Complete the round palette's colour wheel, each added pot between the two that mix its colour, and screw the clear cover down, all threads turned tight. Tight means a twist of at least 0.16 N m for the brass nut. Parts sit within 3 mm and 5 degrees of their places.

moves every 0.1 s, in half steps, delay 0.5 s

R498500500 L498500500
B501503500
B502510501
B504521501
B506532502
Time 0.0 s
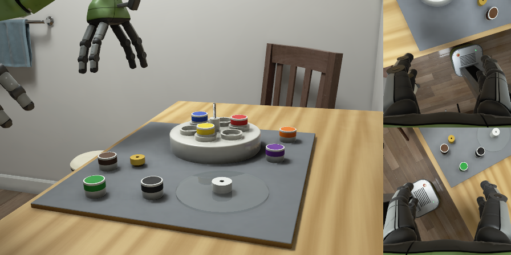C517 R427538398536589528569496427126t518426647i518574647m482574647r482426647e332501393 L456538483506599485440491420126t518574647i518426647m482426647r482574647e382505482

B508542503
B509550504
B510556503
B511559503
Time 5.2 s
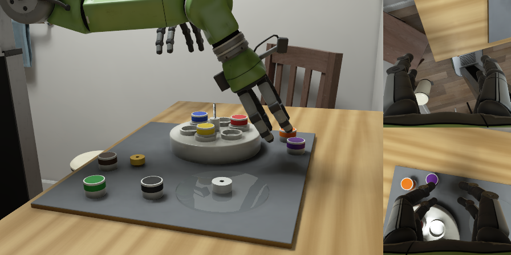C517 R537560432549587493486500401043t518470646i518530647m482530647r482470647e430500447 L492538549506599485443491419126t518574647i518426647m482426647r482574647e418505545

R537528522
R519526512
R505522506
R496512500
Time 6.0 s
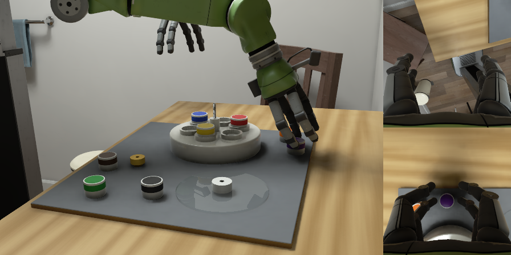C517 R552568439544589486469500405044t518470646i518530647m482530647r482470647e450489450 L492538549506599485443491419126t518574647i518426647m482426647r482574647e417505545

hold
Rt500505500i500495500m500495500r500505500
hold
Rt500505500i500495500m500495500r500505500
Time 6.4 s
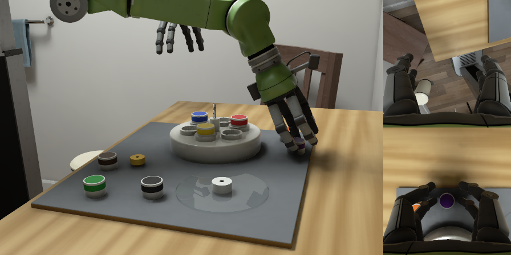C517 R552569439544589486470500405044t518470646i518530647m482530647r482470647e451488450 L492538549506599485443491419126t518574647i518426647m482426647r482574647e417505545

Rt500505500i500495500m500495500r500505500
Rt500504499i500495499m500495499r500506499
R498498500t500513495i500480493m500480493r500521493
Rt500522490i500467484m500466484r500534484
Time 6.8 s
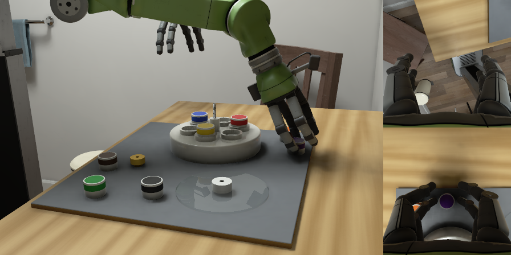C517 R552569439544589486469500405039t518473646i518528647m482528647r482472647e451488450 L492538549506599485443491419126t518574647i518426647m482426647r482574647e417505545

Rt500521490i500470484m500464482r500536482
R498490500t500489505i500515507m500499501r500501501
R496476500m500499501
R490456503
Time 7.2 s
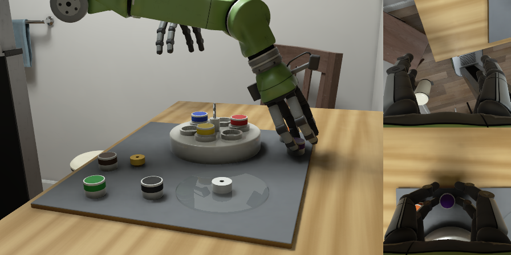C517 R552569439544589486469500405026t518479646i518521646m482523646r482477647e451488450 L492538549506599485443491419126t518574647i518426647m482426647r482574647e417505545

R481438510500504500500i500508502m500497500e468518506
R464430520500508500500m500496499r500504499
R441436535500512500500r500505499
R426448544500514500500m500495499
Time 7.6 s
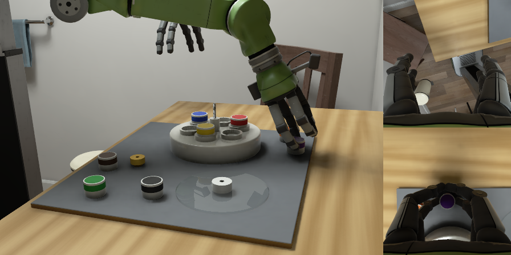C517 R552568439544589485469500405006t518487644i518508642m482523647r482477647e451488450 L492538549506599485443491419126t518574647i518426647m482426647r482574647e417505545

R419464549500514500500r500506498
R415476552500516502500m500495499
R411486554500516502500m500494499r500506498
R415492554500514502500r500506498
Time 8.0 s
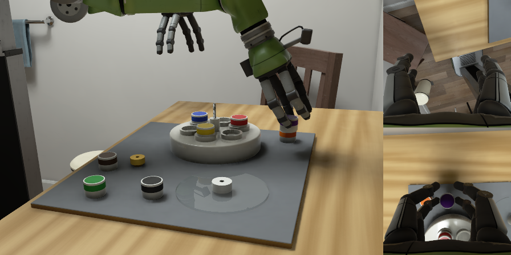C517 R545554443544588484464500407026t518479646i518521647m482523647r482476648e440493453 L492538549506599485443491419126t518574647i518426647m482426647r482574647e417505545

R417500552500512502500m500493498
R428506544500510500500r500507498
R445512532500508500500m500492497
R466510520
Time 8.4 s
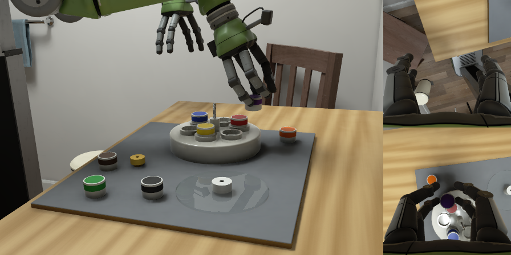C517 R530549453542588480456500410026t518479646i518521647m482523647r482477647e429497456 L492538549506599485443491419126t518574647i518426647m482426647r482574647e418505545

R485506508m500492497r500508498
Rm500491498
Rm500491498
Rr500509497
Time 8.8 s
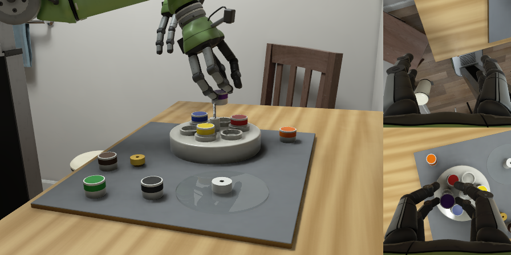C517 R515549462541588476449500414026t518479646i518521647m482523647r482477647e416501459 L492538549506599485443491419126t518574647i518426647m482426647r482574647e418505545

hold
Rm500490497r500510497
R496496500
Rm500489497
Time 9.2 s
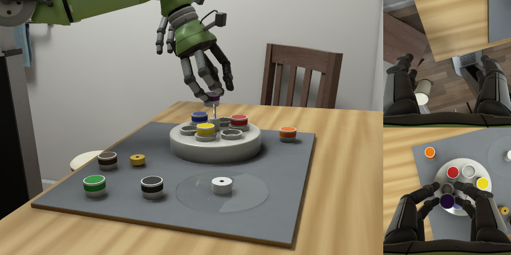C517 R512550464540588476448500415026t518479646i518521647m482523647r482477647e413501459 L492538549506599485443491419126t518574647i518426647m482426647r482574647e418505545

R496498500r500510497
Rr500511497
Rm500488497
R500498498
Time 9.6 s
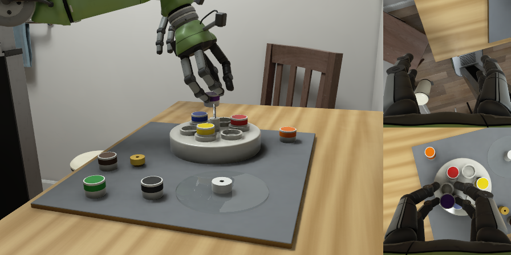C517 R512550464540589476448500415026t518479646i518521647m482523647r482477647e413501459 L492538549506599485443491419126t518574647i518426647m482426647r482574647e418505545

R513502490
R526508485m500488496r500512497
R528522485
R521534488m500487496
R509534493r500513496
R502526498
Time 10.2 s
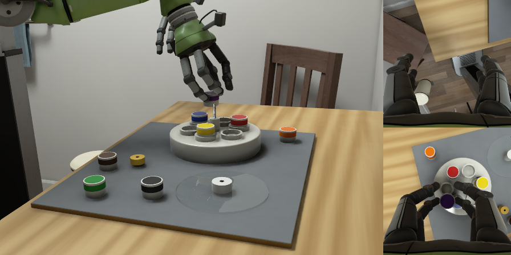C517 R512550464540589476448500415026t518479646i518521647m482523647r482477647e414501459 L492538549506599485443491419126t518574647i518426647m482426647r482574647e418505545

R496520498m500487496r500514496
R496514498
R498510500r500515496
R498504500
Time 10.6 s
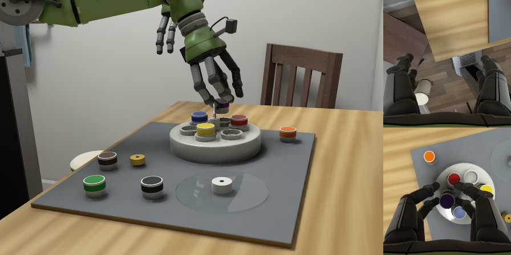C517 R518555461539589476448500415026t518479646i518521647m482522647r482477647e418502459 L492538549506599485443491419126t518574647i518426647m482426647r482574647e418505545

Rm500486496
Rr500515495
hold
Rm500485495
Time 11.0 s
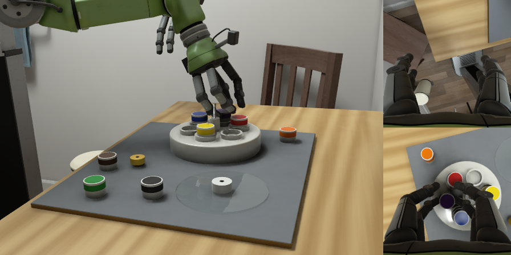C517 R518560461540589476448500415026t518479646i518521647m482522647r482477647e418502459 L492538549506599485443491419126t518574647i518426647m482426647r482574647e418505545

Rt500494500i500506500m500491496r500509496
Rt500491500i500509500m500496496r500505496
Rm500497497r500503497
Rm500498498r500502498
Rm500499499r500501499
R498496500m500500499r500500499
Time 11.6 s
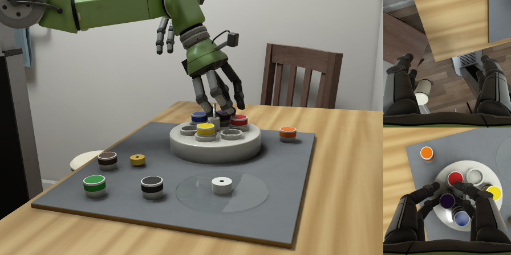C517 R518560461540589476448500415026t518479646i518521647m482522647r482478647e417502459 L492538549506599485443491419126t518574647i518426647m482426647r482574647e418505545

Rm500501500r500499500
Rm500502501r500498500
R498492498m500503501r500498501
R498484498m500504502r500496502
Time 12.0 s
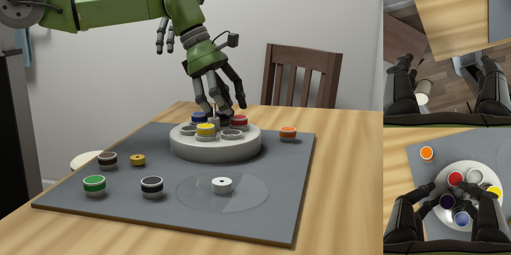C517 R518560461540589476448500415043t518470646i518529647m482524645r482476645e417503459 L492538549506599485443491419126t518574647i518426647m482426647r482574647e418505545

R506476499m500504501r500496502
R518474500500496500500m500503501r500497501
R538476502500490500500
R561480501500480500500
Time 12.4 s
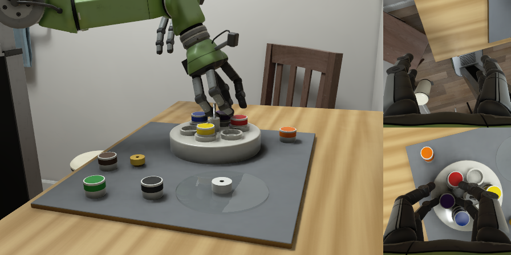C517 R518559461540589476448500415044t518470646i518530647m482526645r482475645e417502459 L492538549506599485443491419126t518574647i518426647m482426647r482574647e418505545

R572480498500472500500
R572478496500466498500
R561480491500466498500
R551484484500470498500
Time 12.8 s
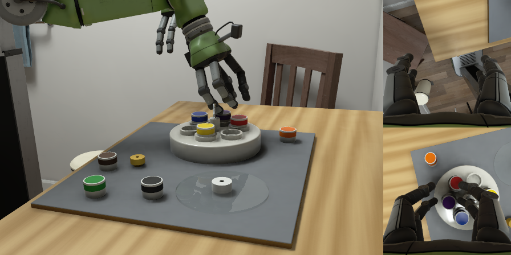C517 R521555461540589477450500414044t518470646i518530647m482529646r482471647e419501459 L492538549506599485443491419126t518574647i518426647m482426647r482574647e418505545

R542502481500474498500
R538530482500474498500
R535544486502476500500
R529542491502480500500
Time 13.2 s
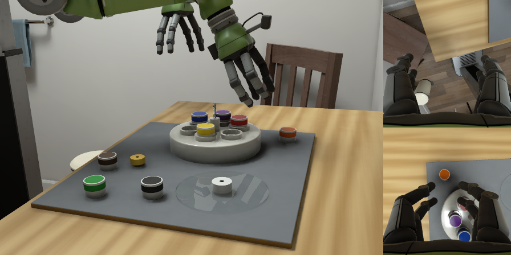C517 R537551461545588486471500404044t518470646i518530647m482530647r482471647e432496459 L492538549506599485443491419126t518574647i518426647m482426647r482574647e418505545

R520526496500488498500
R506512497
hold
hold
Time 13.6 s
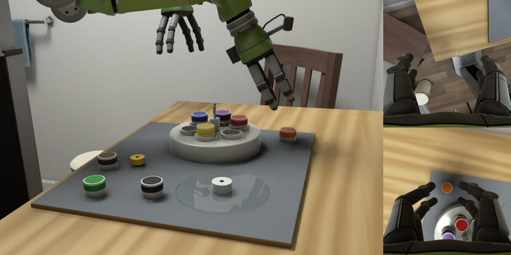C517 R545554458546588494487500401044t518470646i518530647m482530647r482471647e438494457 L492538549506599485443491419126t518574647i518426647m482426647r482574647e417505545

hold
R506510499
R516524500
R514534500
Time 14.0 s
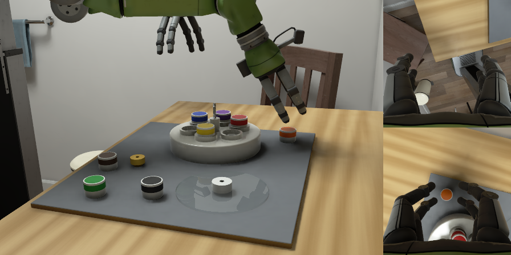C517 R549559457547588497494500400044t518470646i518530647m482530647r482471647e443493455 L492538549506599485443491419126t518574647i518426647m482426647r482574647e417505545

R508536499
R500530500
R498518500
R496508500
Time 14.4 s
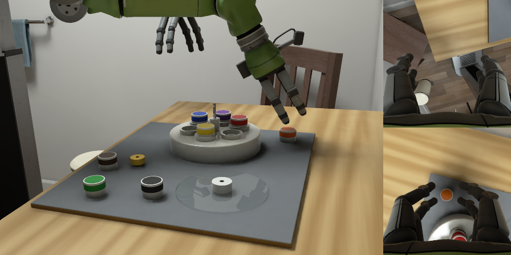C517 R549561458547588497494500400044t518470646i518530647m482530647r482471647e443492455 L492538549506599485443491419126t518574647i518426647m482426647r482574647e418505545

hold
hold
hold
hold
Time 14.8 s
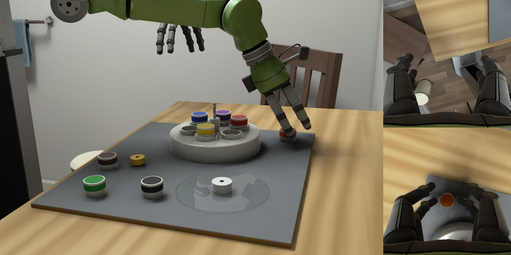C517 R552568458547588497494500400044t518470646i518530647m482530647r482471647e448491455 L492538549506599485443491419126t518574647i518426647m482426647r482574647e417505545

Rt500502500i500497500m500497500r500503500
Rt500505500i500495500m500495500r500505500
R496498498i500495500m500495500r500505500
Rt500505500i500495500m500495500r500505500
Rt500505500i500495500m500495500r500504500
Rt500504499i500494498m500494498r500506498
Rt500512496i500481493m500480493r500520493
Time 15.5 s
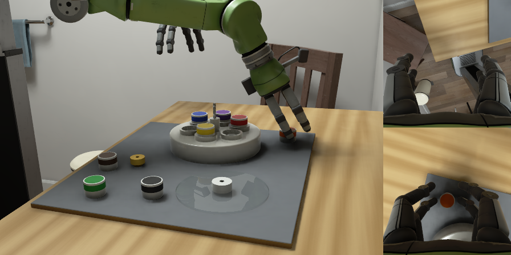C517 R552569458547588497494500400043t518470646i518529647m482529647r482471647e448491455 L492538549506599485443491419126t518574647i518426647m482426647r482574647e418505545

Rt500520491i500470486m500468485r500532485
R498494500i500476488
R496482498t500490505i500515507m500499501r500501501
R492466497i500519508
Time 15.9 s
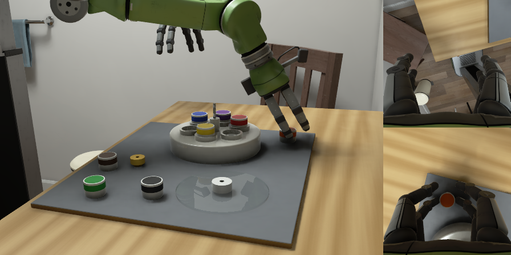C517 R551568458547588497494500400028t518478646i518522647m482524647r482476647e448491455 L492538549506599485443491419126t518574647i518426647m482426647r482574647e417505545

R470448487r500502501
R449434478500498500500t500496501
R428434470m500497500r500504499
R420438465m500496499r500504499e424530484
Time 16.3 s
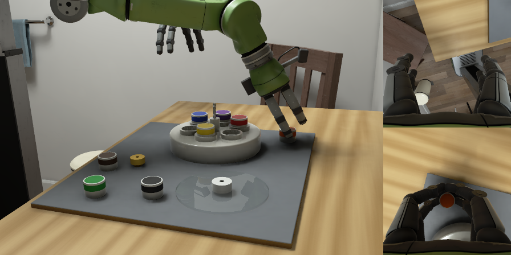C517 R551568458547588497494500400000t518491641i518503639m482522646r482478646e447491455 L492538549506599485443491419126t518574647i518426647m482426647r482574647e417505545

R413450461m500495499r500505498e422530485
R411460460500498502500
R409482460m500494498r500505498
R413500461r500505499
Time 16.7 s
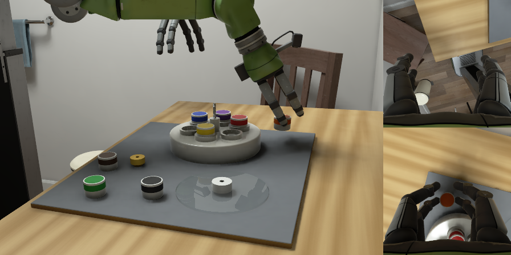C517 R546559455547588497495500400025t518480647i518520646m482524647r482476648e440494454 L492538549506599485443491419126t518574647i518426647m482426647r482574647e417505545

R430512470r500506499
R449514478m500494498
R473512489m500493498r500507498
hold
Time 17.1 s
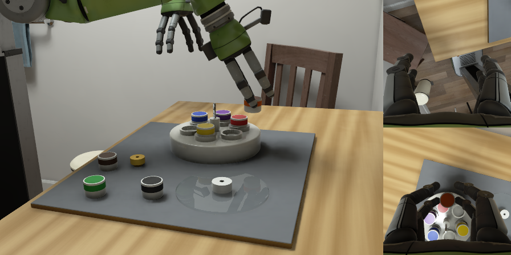C517 R529548448548588498496500400026t518479647i518521646m482523648r482477647e422500451 L492538549506599485443491419126t518574647i518426647m482426647r482574647e418505545

R498500500500500500500r500508498
hold
Rm500492498
R500500500r500509497
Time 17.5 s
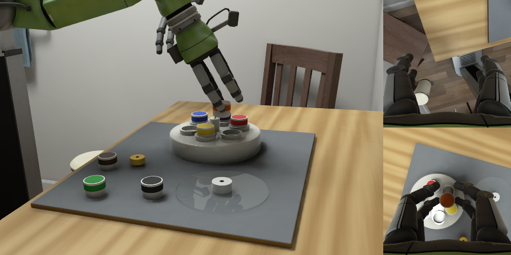C517 R515549442547588498496500400026t518479647i518521646m482523647r482477647e409504450 L492538548506599485443491419126t518574647i518426647m482426647r482574647e418505545

R516504500
R530510501m500491498
R530522501r500509497
R520534500m500490497
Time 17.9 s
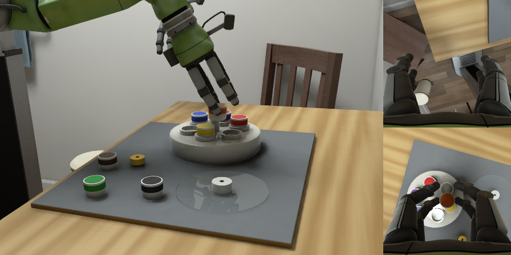C517 R514550441547588498496500400026t518479647i518521646m482523647r482477647e408504450 L492538548506599485443491419126t518574647i518426647m482426647r482574647e418505545

R508534499r500510497
R500526500
R496518500m500489497
R496514500
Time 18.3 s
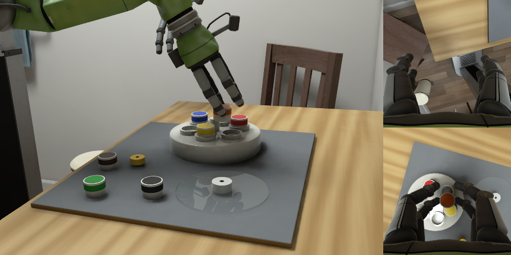C517 R517551441547588498496500400026t518479647i518521646m482523647r482478647e411503450 L491538548506599485443491418126t518574647i518426647m482426647r482574647e418505545

R498510500r500511497
hold
Rm500488496
hold
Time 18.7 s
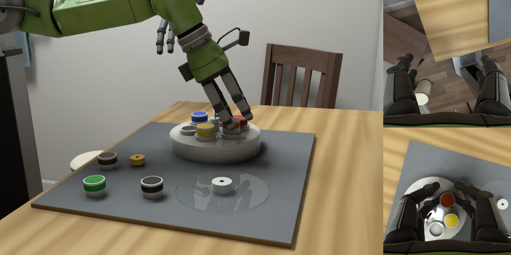C517 R520558441547588498496500400026t518479647i518521646m482523647r482478647e414504450 L492538548506599485443491419126t518574647i518426647m482426647r482574647e418505545

Rt500497500i500503500m500491497r500508497
Rt500491500i500509500m500498497r500502498
Rm500499498r500500498
Rm500501498r500499499
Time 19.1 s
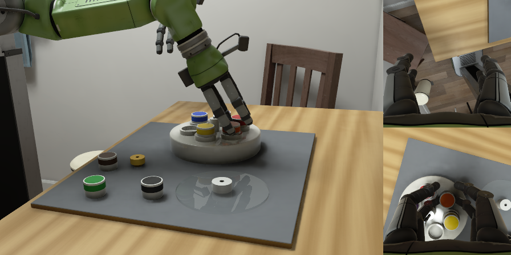C517 R520560441547588498496500400026t518479647i518521646m482522647r482478647e414505450 L492538549506599485443491419126t518574647i518426647m482426647r482574647e418505545

Rm500501499r500499499
Rm500502500r500498500
Rm500503501r500496501
R498496500m500504502r500495501
R498494500m500504502r500496501
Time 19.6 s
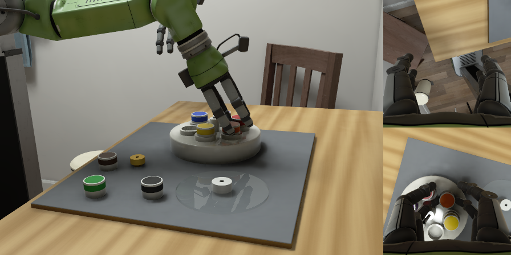C517 R520560441547588498496500400042t518471647i518529646m482523645r482476645e414505450 L492538548506599485443491419126t518574647i518426647m482426647r482574647e418505545

R498486498m500503501
R498474498
R502454498
R499440494
R481444488500502502500
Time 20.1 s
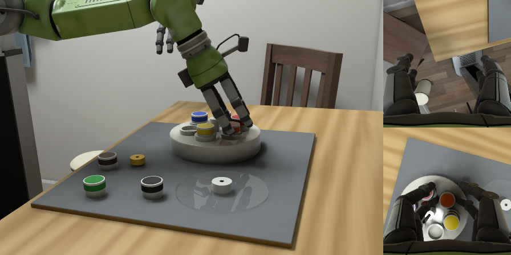C517 R520560441547588498496500400044t518470647i518530646m482527646r482472646e414505450 L492538549506599485443491419126t518574647i518426647m482426647r482574647e418505545

R456462483500504502500
R427482480500506502500
R405498478500508504500
R395510478500510504500
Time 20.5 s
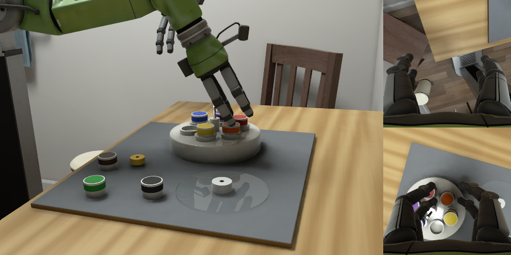C517 R521553441547588498496500400044t518470647i518530646m482530647r482471646e414504450 L492538548506599485443491419126t518574647i518426647m482426647r482574647e418505545

R395518480500510504500
R395524482500510504500
R398528483500508504500e413506518
R401530483500508504500e416504521
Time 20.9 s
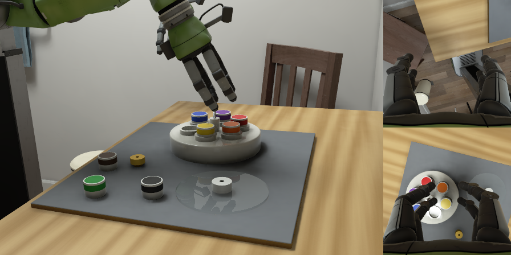C517 R507547437546589497492500400044t518470647i518530646m482530647r482470646e403503450 L492538548506599485443491419126t518574647i518426647m482426647r482574647e418505545

R408530484500506504500e424498525
R426526488500506504500e440492521
R447522492e460494517
R473510495e479498508
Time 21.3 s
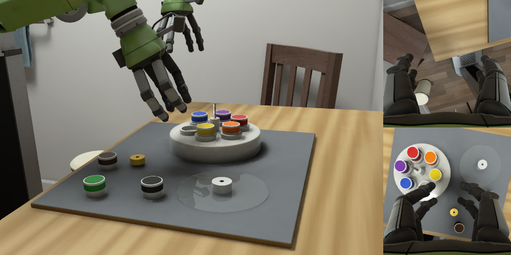C517 R488550433544590494486501401044t518470647i518530646m482530647r482470646e389504452 L492538548506599485443491419126t518574647i518426647m482426647r482574647e418505545

hold
R500500498
hold
B500499500
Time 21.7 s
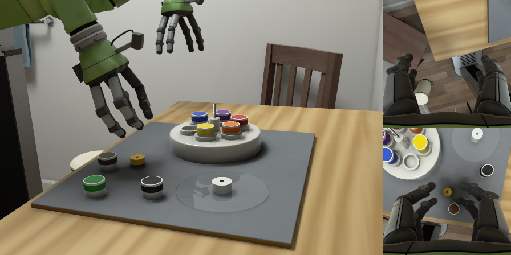C517 R471556430541591493482501402044t518470647i518530646m482530647r482470646e373504457 L492538548506599485443491419126t518574647i518426647m482426647r482574647e418505545

B500492500
B500478500
B500463500
R495502489 B500453500
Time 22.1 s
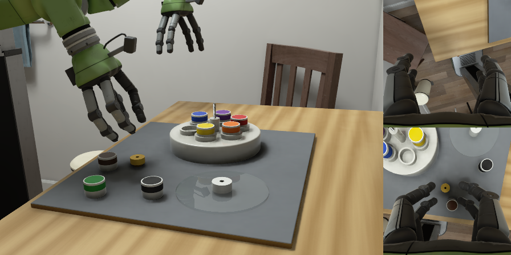C517 R469557430541591493482501402044t518470647i518530646m482530647r482470646e370504458 L492538548506599485443491419126t518574647i518426647m482426647r482574647e418505545

B500449499
B500451499
B500460500
B500474500
